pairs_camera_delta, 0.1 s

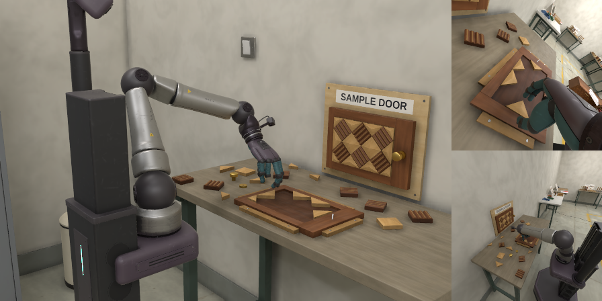R 138 98 1638, 1 97 26, 62 20 -76, 44, tips 15 18 124, 23 76 125, 6 77 125, -10 41 66, -22 39 59. Base. Camera 1377, 0 -97 -26

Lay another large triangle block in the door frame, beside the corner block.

position x=-5 y=-18 z=+44 rotation rx=-0.1 ry=+0.0 rz=+0.1 grip=+1 thumb thumb_x=+0 thumb_y=-1 thumb_z=+0 index index_x=+0 index_y=+0 index_z=+0 middle middle_x=+0 middle_y=+0 middle_z=+0 ring ring_x=+0 ring_y=-1 ring_z=+0 little little_x=+0 little_y=+0 little_z=+0
